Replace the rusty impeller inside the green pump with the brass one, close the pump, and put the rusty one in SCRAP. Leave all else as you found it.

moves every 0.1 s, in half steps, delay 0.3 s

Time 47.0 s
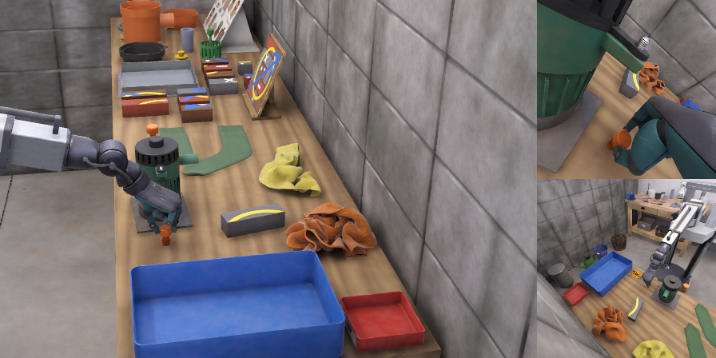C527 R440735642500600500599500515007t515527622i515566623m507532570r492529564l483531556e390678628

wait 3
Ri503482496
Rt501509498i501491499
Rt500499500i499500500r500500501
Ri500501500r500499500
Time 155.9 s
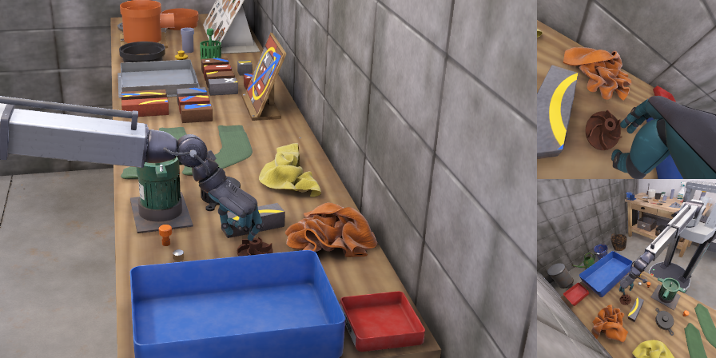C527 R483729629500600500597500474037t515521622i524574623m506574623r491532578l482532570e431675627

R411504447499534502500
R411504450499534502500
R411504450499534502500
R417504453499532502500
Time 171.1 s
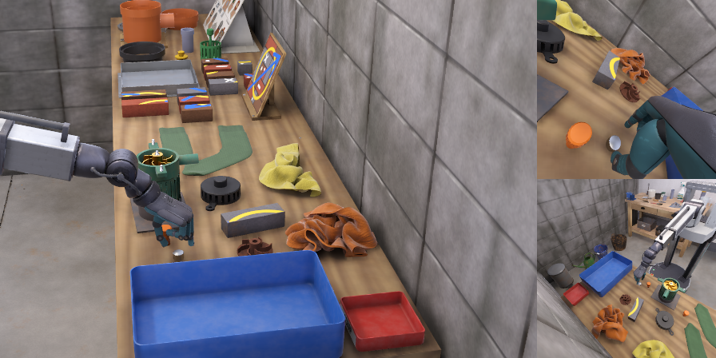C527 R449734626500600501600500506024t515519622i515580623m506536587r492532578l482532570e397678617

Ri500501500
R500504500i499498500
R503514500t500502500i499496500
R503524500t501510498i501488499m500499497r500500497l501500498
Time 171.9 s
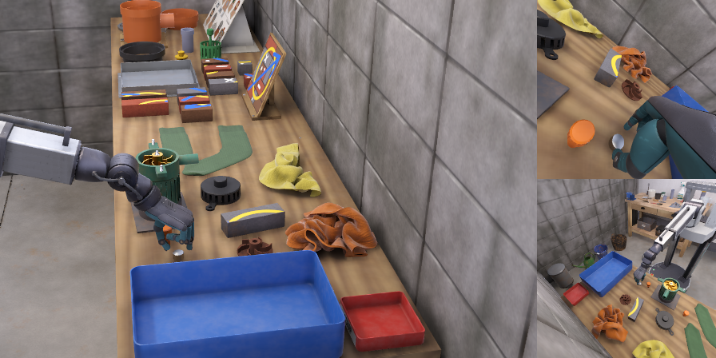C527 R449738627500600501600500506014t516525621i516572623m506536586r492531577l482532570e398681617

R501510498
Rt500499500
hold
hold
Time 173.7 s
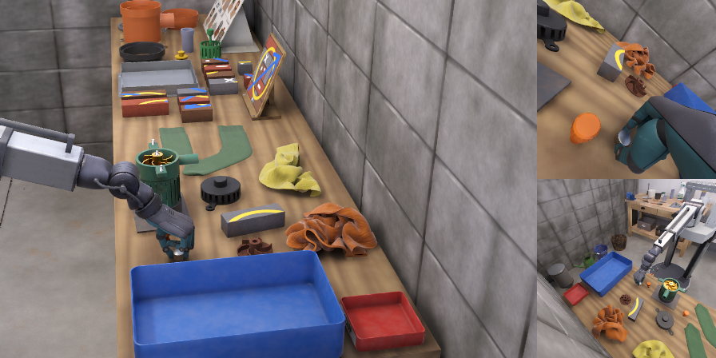C527 R449742627499600500600501506004t515531621i516564622m506535583r492530575l483531567e398685618

R493444518500470500500m500499496r500499496l500499496
R493442528500466500500m500499496r500499496
R490444531500464500500m500499496r500499496l500500498
R490444534502462501500m500499496r500500496l500501498
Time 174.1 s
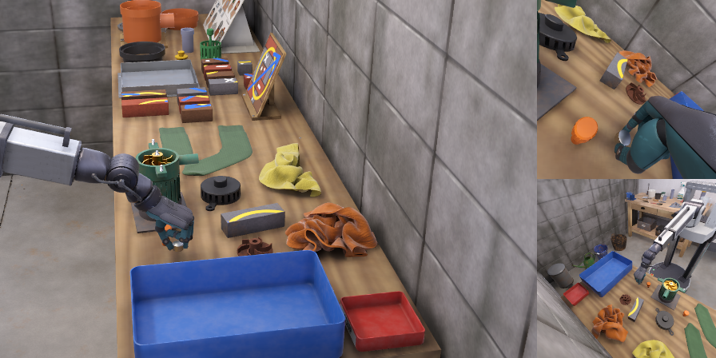C527 R449736628500600500598500517003t515531621i515565622m507533578r492529570l484531562e398679616

R492444532502464501500
R490444531503464500500m500500497
R489444532503464500500
R489444532502464501500i503483496m500501498r500501498
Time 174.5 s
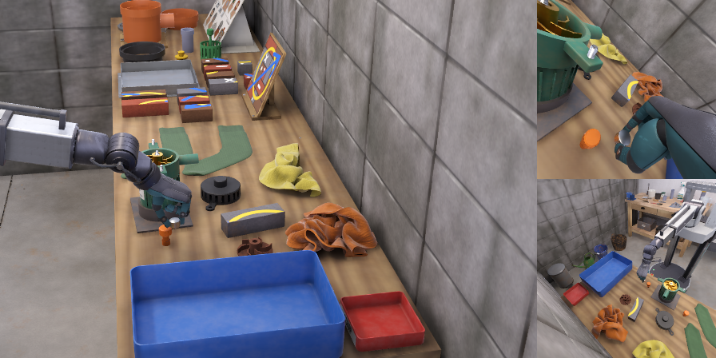C527 R446723635500600499591500542002t515531621i515565622m507532574r492528566l483530558e398669616

R490444534502464501500
R492444532502464501500
R490444531502464501500
R490444531502464501500
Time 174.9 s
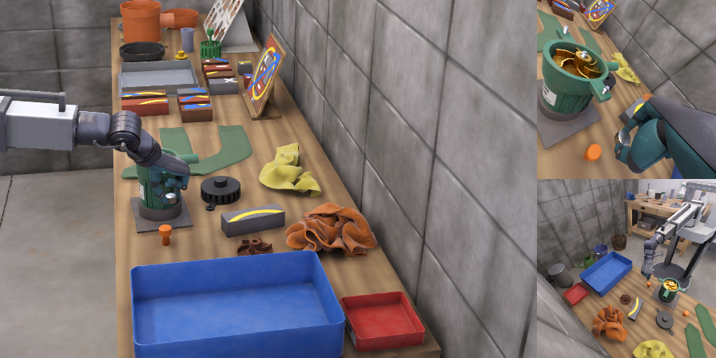C527 R444711642500600500576500565002t515532621i516565622m507532571r492528565l483531557e400659618

R490446534500464500500
R490450534500464500500
R489454535502464501500
R488462539502464501500
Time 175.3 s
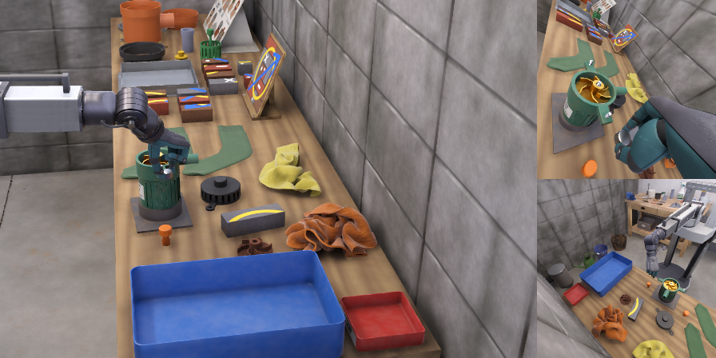C527 R441699649500600500556500583002t515532621i516565623m507533570r492529564l483531557e404649620

R486472543502464501500
R485484547502464501500
R484494551502466501500
R483504556502466501500
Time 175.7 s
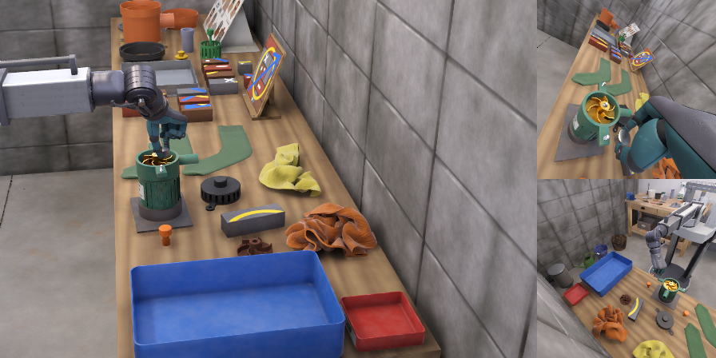C527 R439689657501600500532500595002t515532621i516565623m507533570r492529564l483531557e409641625

R481512557500464500500
R485520550500466500500
R487526538502468501500
R491530524502474501500t503516494i502481495
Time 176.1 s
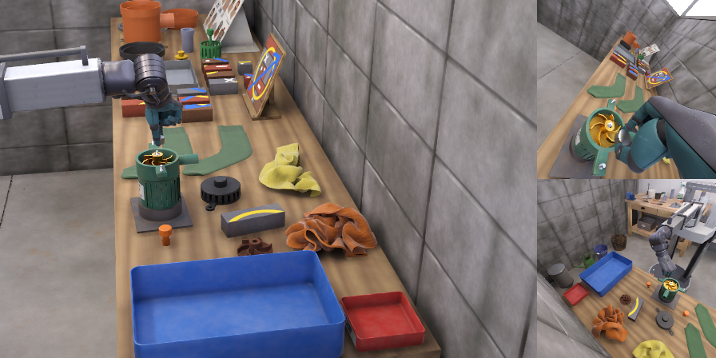C527 R435688669500600500506500600002t515532621i516565623m507533570r492529564l483531557e413639634

R497532510502482501500
R500520503
R501506498500498500500
hold
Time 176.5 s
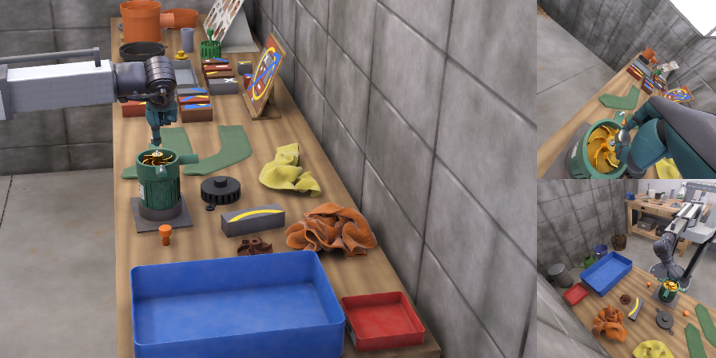C527 R432693678500600500482500598002t515532621i516565623m507533570r492529564l483531557e416644643

hold
hold
R503502497
R504508495
R504510495
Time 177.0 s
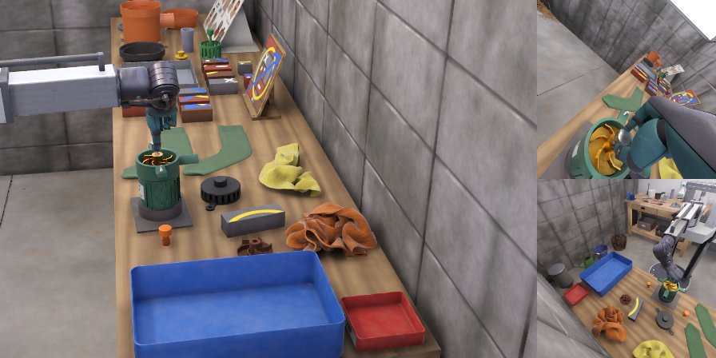C527 R432696678500600500479500598002t516532621i516565623m507533570r492529564l483531557e417646644

R503510497t501516494
R501510498
R501510498
R500498497
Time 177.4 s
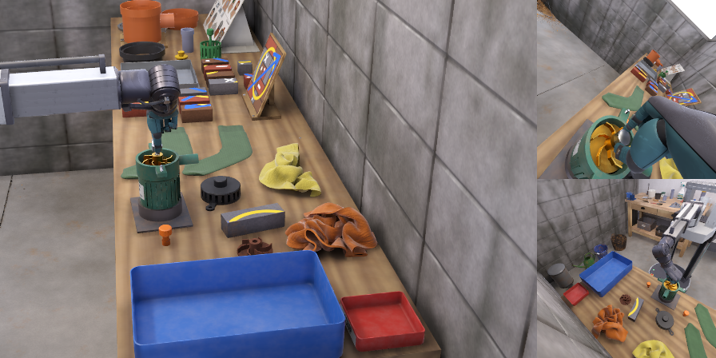C527 R432697678500600500479500598002t516532621i516565623m507533570r492529564l483531557e418648644

hold
hold
hold
hold
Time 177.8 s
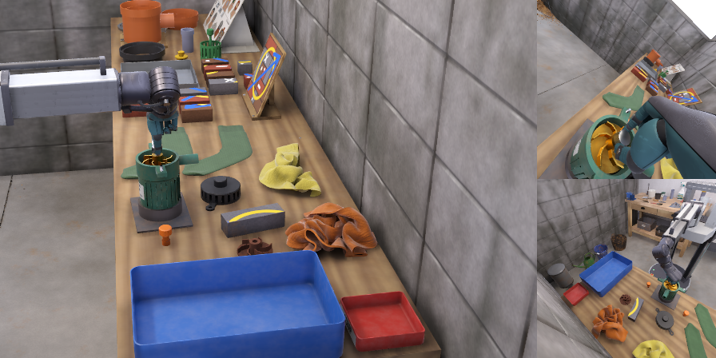C527 R432698678500600500479500598002t516531621i516565623m507533570r492529564l483531557e418649644

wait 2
R501502498
R501504498
R501506498
R503508497
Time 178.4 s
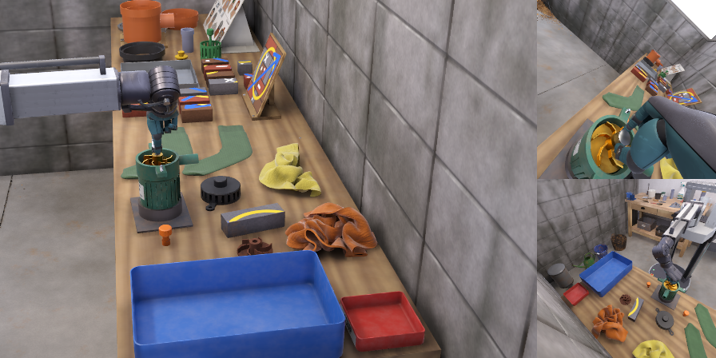C527 R432698678500600500479500598002t516531621i516565623m507533570r492529564l483531557e418648644

R503508497
R503506497t500516495
R503508497
R503510497
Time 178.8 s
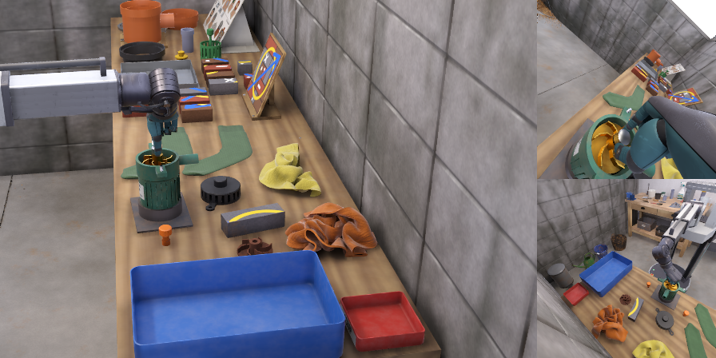C527 R432699678500600500479500598002t516532621i516565623m507533570r492529564l483531557e418649644

R503500497
hold
hold
hold
hold
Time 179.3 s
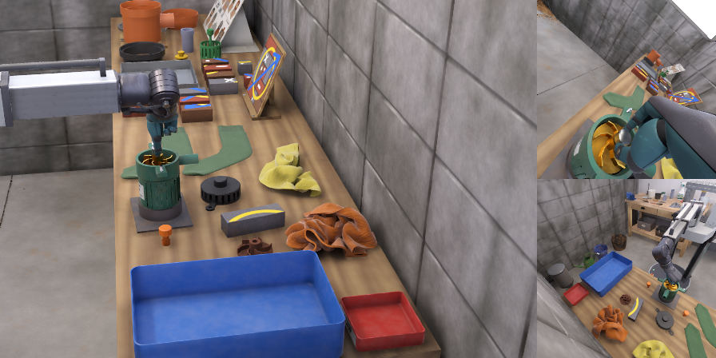C527 R432699678500600500479500598002t516532622i516565623m507533570r492529564l483531557e418649644

hold
R504500495500522500500
R504500495500548500500
R501502496500572500500
R501502496500590500500
R501502496498600499500
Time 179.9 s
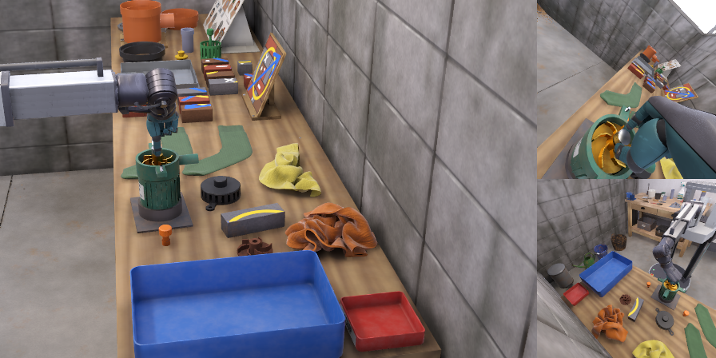C527 R432699678500600500490500599002t516532622i516565623m507533570r492529564l483531557e416649643

R501502496498602499500
R501502496498602499500
R501502496498602499500
R501502496498602499500
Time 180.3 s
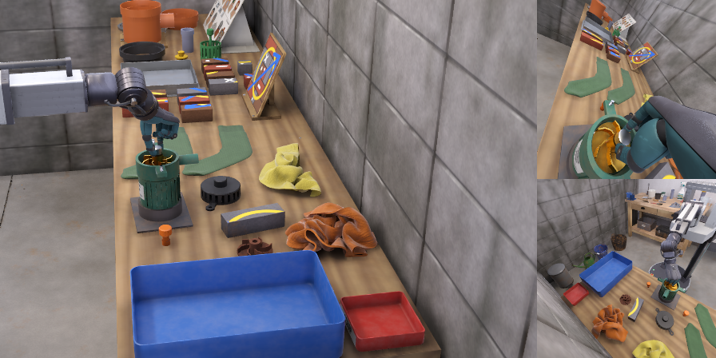C527 R432699678499600500552501585002t514532622i516565623m507533570r492529564l483531557e400649643

R501502496498600499500
R501502496498602499500
R501500498497602497500
R501500498497602497500
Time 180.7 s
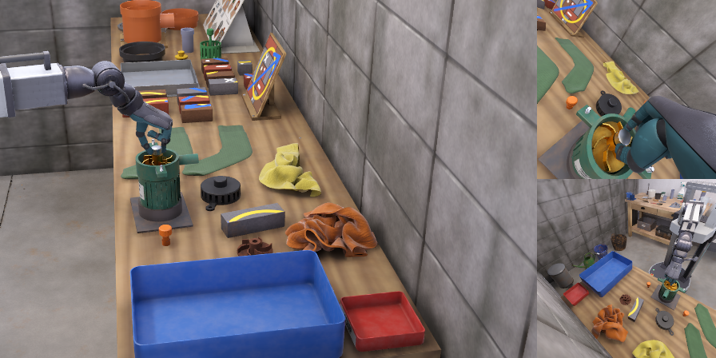C527 R431699678499600500596501527002t514532622i516565623m507533570r492529564l483531557e385649653

R503500497497600500500
R503500497497600500500t503516494
R501500498497600500500
R501500498497600500500
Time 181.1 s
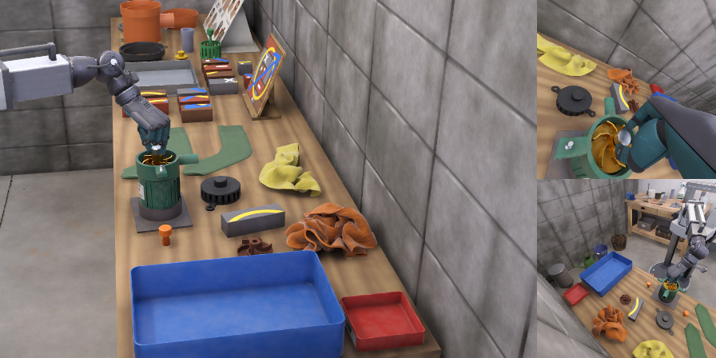C527 R431699678500600501589500455002t514531622i516564623m507533570r492529564l483531557e383649670

R503500500499600502500
R503500500499600502500
R503498500499594502500t504518493i502484495
R503494500499558502500
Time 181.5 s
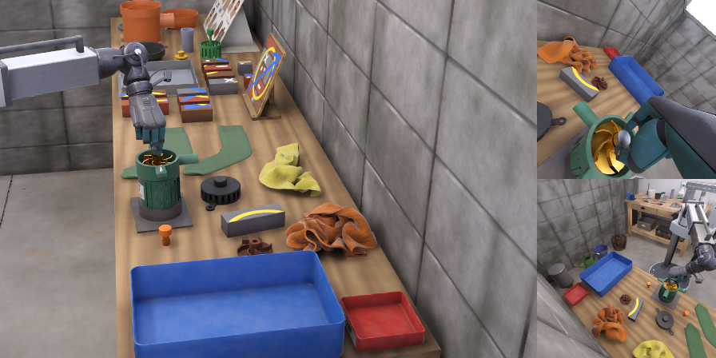C527 R431699678501600500536500407003t514530622i516563622m507533570r492529564l483531557e395649686

R503492500502522501500
hold
Rt505517494
hold
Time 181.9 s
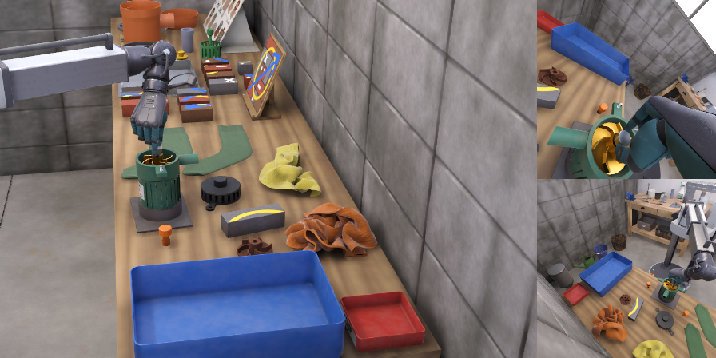C527 R431699679501600499483499401003t514531622i516564622m507533570r492529564l483531557e411649692

hold
R503492497t502509497i501491498
R504492495500500500500t499500500i501500500r500500499
R504494495i500501500r500499500
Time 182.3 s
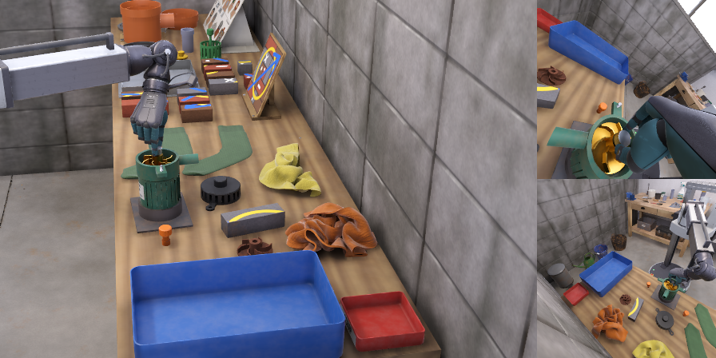C527 R431699679500600500482500402003t515531622i515564622m507533570r492529564l483531557e412649692

R503494497500496500500t500500499r499500500
R500498497500474500500t501500499i500501500r500501500
R500502497502448501500i500501500r500501500
R500502497502420501500t501498500i500503500
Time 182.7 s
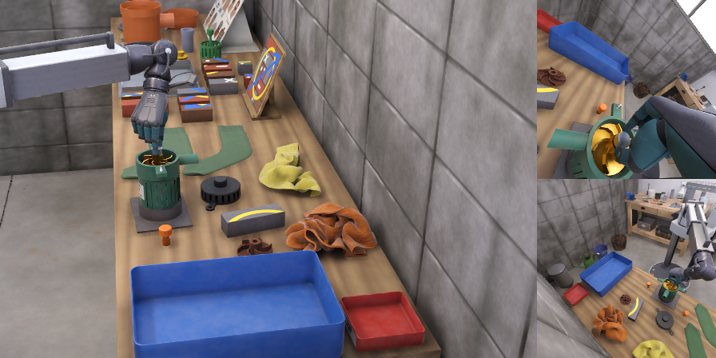C527 R432698678500600500483500402006t513528622i516566622m507533570r493528564l483531557e412649691

R501502498501400498500i500502500r500500499
R500502497501390498500i500501500
R500502497501388498500i500499500
R500500497501386498500i500498500
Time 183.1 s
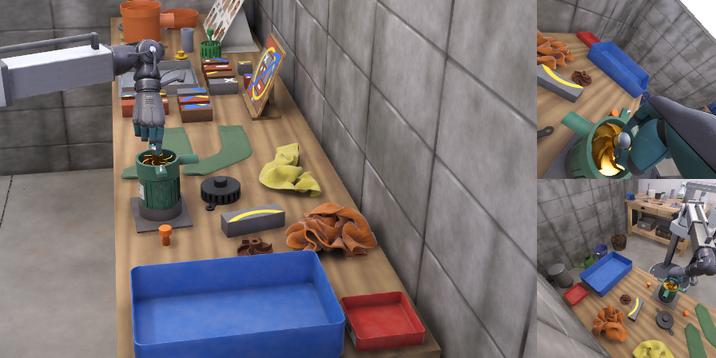C527 R432698678499600500527500404009t515526622i516568622m507533570r493529565l483531557e404648689

R498500499501386498500
R500502497503388500500m500500502r500500501l500500501
R501502498503388500500t500498500i499502500m500502505r499501504l499501504
R501500498504386498500i499503500m500501510r499501506l500500508
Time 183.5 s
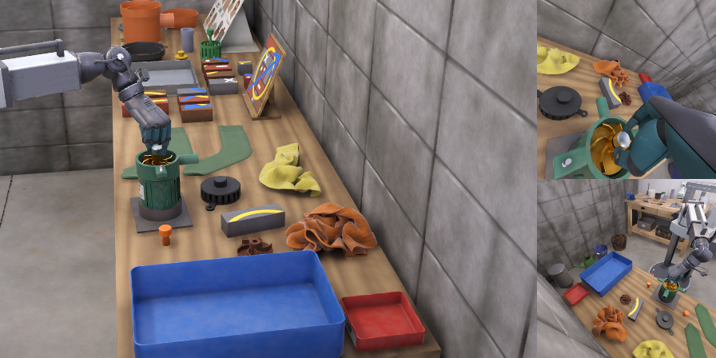C527 R432699678499600499589500455009t515526622i516567622m507533570r493529564l483531557e387649676

R501500498506386499500i499504500m500501506l500499508
R503500497506388499500m499502509r500500503l500500507
R504498498506388499500m499502507r500501503l500502504
R503498500504388501500m499501506r500501503l500502504
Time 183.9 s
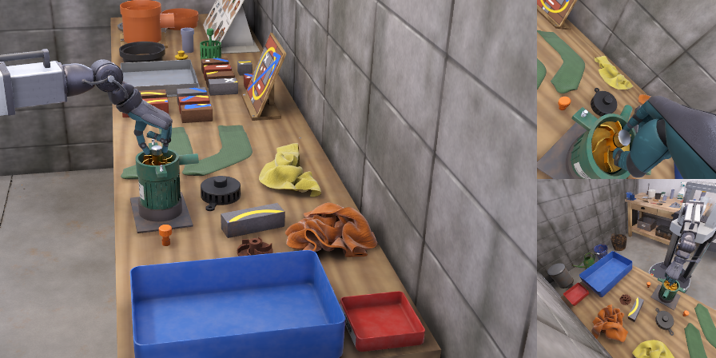C527 R431699678499600499594501535012t515524622i515569622m507534577r492530570l482531562e384649656

R503500500504386501500m500501503r499501503
R503500497504386501500m500501502r499501503
R503500497503386503500l500500502
R501500498502386501500r500500502
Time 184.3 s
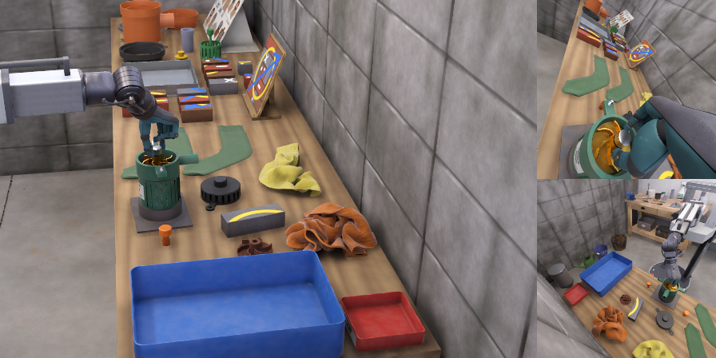C527 R432699678500600499538501593014t515524622i515571623m506535585r492531574l482532567e398649644

R501500498502388501500
R501500498500388503500l501500501
R503500500500396503500
R503498500500434503500
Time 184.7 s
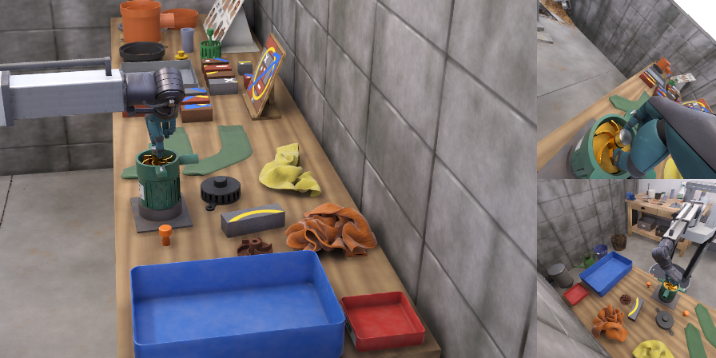C527 R432700678502600500457501590015t515524622i515571623m506536586r491532577l481532570e420649645

R501498498
R500498497500496503500
hold
R501500498t500502500i500502500
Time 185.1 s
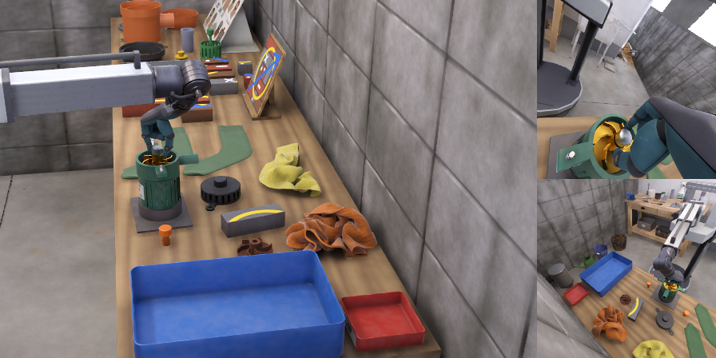C527 R432700678501600500413501550015t515524622i515571623m506536586r491532578l482532570e434650658

Rt500505500i500499500
Rt500508500i500495500
Rt501504500i501492500
Rt500504500i501492500
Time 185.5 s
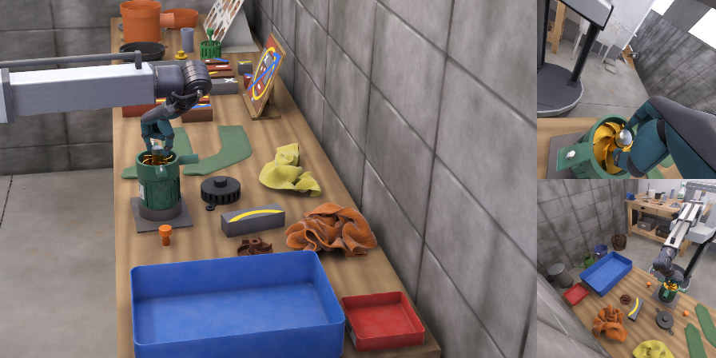C527 R432700678500600500413500550014t515525622i515572623m506536586r491532578l482532570e434650658

Rt500504500i500503500
R500500497500504500500t500499500i500502500
R501500498500526500500t501506498i501492499m500500499r500499499l501500500
R501500498500552500500t502512495i502484497m500498496r500499496l501499496
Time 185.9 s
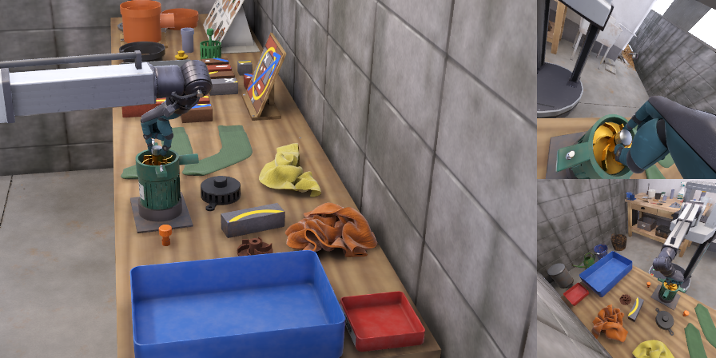C527 R432700678500600500413500550006t515530622i515567623m506536586r491532578l482532570e435650658

R500498497500580500500t502515494i502483496l502499496
R500498497500600500500t502512496i502486497m500498496r500499496l502499496
R500498497500610500500t501514495i502484496m500498496r500499496l502500496
R500498497500612500500t502516494i503483496m500499496r500499496l501500496
